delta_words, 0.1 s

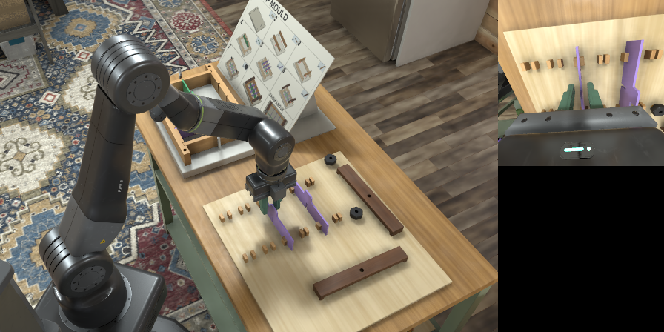R 46 1030 785, 0 100 0, 89 0 45, 24. Base. Camera 1084, 0 75 67, 100 1 0

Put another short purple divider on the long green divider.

R right 0 tipaway 0 close 24 B500500500
